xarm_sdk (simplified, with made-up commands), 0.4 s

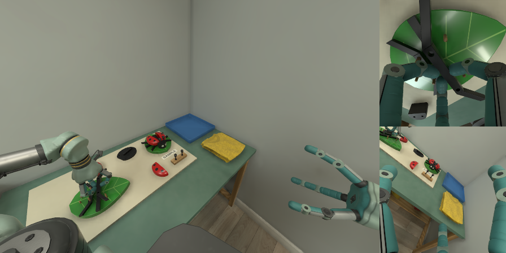R 426 -118 292, 23 97 -12, 96 -20 18, 142, tips 0 -82 147, 71 41 147, -71 41 147. L 204 549 71, -1 0 -100, 84 -53 -1, 13, tips 0 19 133, 11 -8 131, -10 -7 132. Base. Camera 103 43 586, 75 40 -53, 47 -88 0
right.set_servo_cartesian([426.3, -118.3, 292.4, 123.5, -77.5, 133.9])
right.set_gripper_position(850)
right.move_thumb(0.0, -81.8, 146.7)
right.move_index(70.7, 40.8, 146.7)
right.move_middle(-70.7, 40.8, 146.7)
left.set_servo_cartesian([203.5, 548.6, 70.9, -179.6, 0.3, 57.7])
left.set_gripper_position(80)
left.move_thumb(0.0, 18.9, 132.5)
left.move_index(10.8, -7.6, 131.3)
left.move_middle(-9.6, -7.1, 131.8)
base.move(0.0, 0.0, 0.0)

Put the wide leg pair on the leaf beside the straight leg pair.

right.set_servo_cartesian([425.5, -118.5, 292.5, 123.0, -77.5, 134.4])
left.set_servo_cartesian([219.8, 538.0, 66.4, -179.8, 0.2, 56.6])
left.set_gripper_position(0)
left.move_thumb(0.0, 14.7, 130.5)
left.move_index(10.3, -4.7, 130.8)
left.move_middle(-8.5, -2.2, 129.8)
base.move(0.1, 0.0, 0.0)
